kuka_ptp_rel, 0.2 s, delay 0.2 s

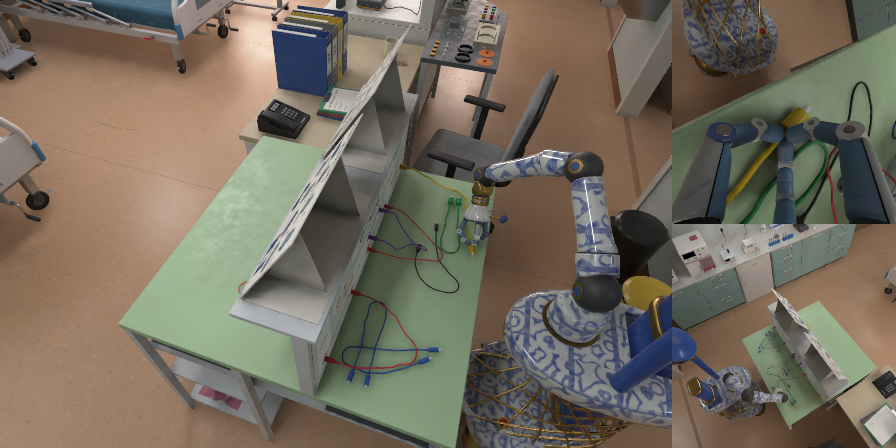R joints 75 52 36 93 -6 72 -78, 365 -242 11, -8 59 -80, 80 52 30, 5, tips 0 -9 133, 10 6 130, -8 7 134. Torso joints 465. Base. Camera 526 790 1185, 21 -62 -75, -95 -32 0

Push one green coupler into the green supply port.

PTP_REL {A1 0.02, A2 -0.04, A3 0.01, A4 0.05, A5 0.01, A6 -0.02, A7 -0.01}
GRIP(15.3)
SET_thumb({thumb_x 0.0, thumb_y -1.4, thumb_z -0.3})
SET_index({index_x 0.2, index_y 0.0, index_z 1.2})
SET_middle({middle_x -1.1, middle_y -0.1, middle_z -0.2})
